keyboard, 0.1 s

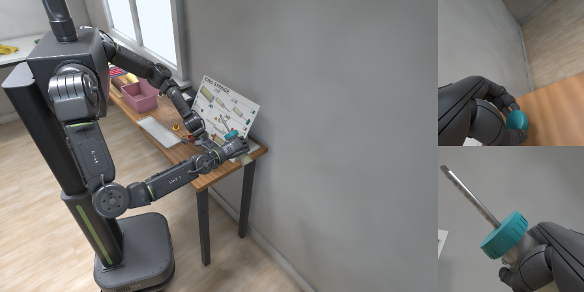R 86 621 753, 45 54 71, 74 -67 3, 0, tips 14 30 102, 18 47 103, 4 35 98, -10 41 100, -23 55 91. L -36 818 859, -1 100 0, -87 -1 49, 24, tips 13 -21 105, 20 -57 105, 4 -57 105, -8 -34 48, -18 -35 43. Base. Camera 1725, 0 64 77, 100 0 0

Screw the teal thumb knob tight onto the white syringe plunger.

L> a1 r15 w2 k2 q2 x15
